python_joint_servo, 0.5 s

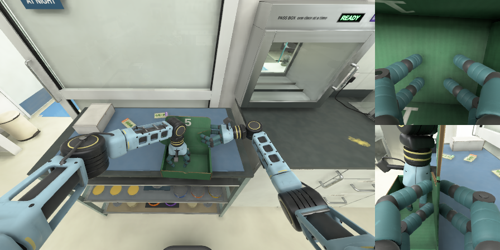R joints 33 18 -18 63 100 -81 4, 549 -74 1036, 5 97 -24, 100 -5 -1, 4, tips 19 -12 128, 19 8 128, -19 7 128, -19 -11 130. L joints 71 11 -96 60 86 -77 -41, 490 41 906, -16 -3 -99, 2 100 -3, 40, tips 19 28 131, 19 -28 131, -19 -27 131, -19 17 129. Torso joints 825. Base. Head 0 45. Camera 130 -1 1528, 71 0 -71, 0 -100 0
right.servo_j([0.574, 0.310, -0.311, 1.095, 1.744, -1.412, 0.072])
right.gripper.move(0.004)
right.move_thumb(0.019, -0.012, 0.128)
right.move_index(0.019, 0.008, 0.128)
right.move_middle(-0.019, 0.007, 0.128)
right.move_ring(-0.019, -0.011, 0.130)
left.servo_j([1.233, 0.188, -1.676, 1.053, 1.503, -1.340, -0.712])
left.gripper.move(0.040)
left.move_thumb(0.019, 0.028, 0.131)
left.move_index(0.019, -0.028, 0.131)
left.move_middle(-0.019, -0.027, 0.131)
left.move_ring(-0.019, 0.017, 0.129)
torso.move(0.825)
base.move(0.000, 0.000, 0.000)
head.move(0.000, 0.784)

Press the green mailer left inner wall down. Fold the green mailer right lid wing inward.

right.servo_j([0.550, 0.363, -0.275, 1.106, 1.772, -1.461, 0.053])
right.gripper.move(0.035)
right.move_thumb(0.019, -0.028, 0.130)
right.move_index(0.019, 0.026, 0.130)
right.move_middle(-0.019, 0.026, 0.130)
right.move_ring(-0.019, -0.026, 0.130)
left.servo_j([1.213, 0.146, -1.691, 0.975, 1.510, -1.362, -0.743])
left.gripper.move(0.039)
left.move_index(0.019, -0.027, 0.131)
left.move_middle(-0.019, -0.034, 0.134)
left.move_ring(-0.019, 0.040, 0.132)
torso.move(0.824)
head.move(0.000, 0.783)
